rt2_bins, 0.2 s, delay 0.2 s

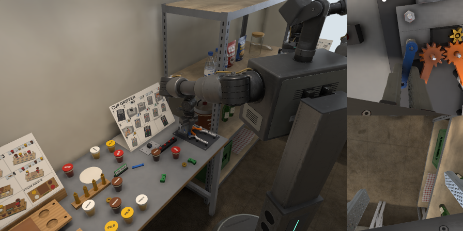R 399 -301 476, 0 0 -100, 63 78 0, 110. L 529 241 55, 0 0 -100, 19 -98 0, 11. Base. Camera -588 713 983, 79 -27 -55, -33 -95 -1

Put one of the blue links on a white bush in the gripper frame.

0 128 128 128 128 128 128 0 128 128 124 128 128 128 255 128 128 128
